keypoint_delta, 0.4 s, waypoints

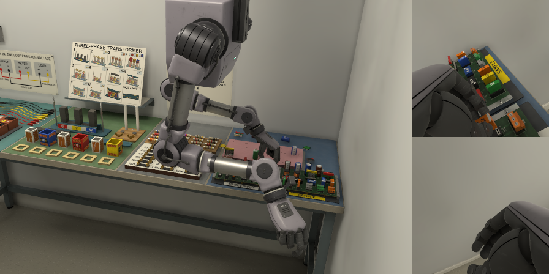R 266 733 867, 11 99 -9, 43 -13 -89, 17, tips 15 31 124, 22 63 125, 5 62 125, -11 40 66, -27 38 59. L 278 784 1426, -6 98 -18, -97 -1 25, 6, tips 16 -36 124, 21 -58 125, 5 -57 125, -12 -43 56, -28 -40 51. Base. Camera 844, 1 42 91, 100 -3 0

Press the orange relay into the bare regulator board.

R500500500t500500500i500501500m500500500r500500500l500500499 L501504500505501499493501501t506461478i498522489m500520488r500500500l500501501 B500500500
